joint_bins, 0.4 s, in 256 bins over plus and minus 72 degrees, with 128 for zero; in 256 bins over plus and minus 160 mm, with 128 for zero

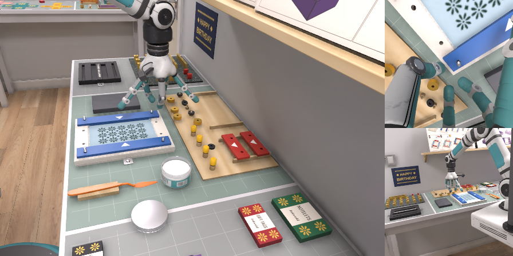R joints 0 23 97 0 61 -73, 605 -2 59, 0 0 -100, 30 95 0, 29, tips 0 -22 146, 113 -37 129, 13 19 146, -13 19 147, -109 -36 132. Torso joints 505. Base. Camera 230 -668 462, 51 66 -55, 81 -58 6

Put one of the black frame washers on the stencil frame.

132 146 103 128 136 124 49 128 128 128 128 128 128 128 128 128 128 128 128 128 128 128 128 128 128 128
